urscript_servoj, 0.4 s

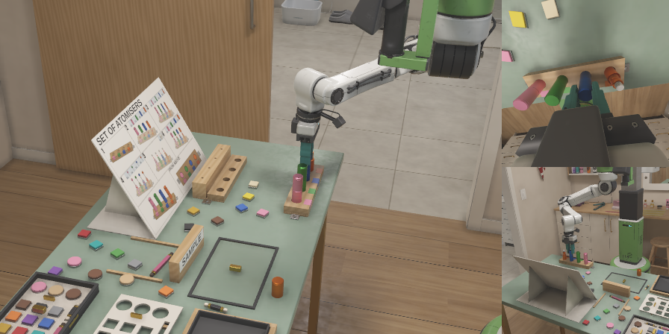R joints 82 72 -115 133 60 -86 53, 674 -119 897, 0 0 -100, 6 -100 0, 26. Torso joints 494. Base. Camera 307 1515 1804, 27 -83 -49, -95 -32 2
servoj([1.4281, 1.2508, -2.0026, 2.3281, 1.0428, -1.4968, 0.9267])
rq_move(185)
set_torso([0.494])
set_base([0.000, 0.000, 0.0000])

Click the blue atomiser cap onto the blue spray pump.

servoj([1.4305, 1.2501, -2.0051, 2.3297, 1.0404, -1.4963, 0.9267])
rq_move(152)
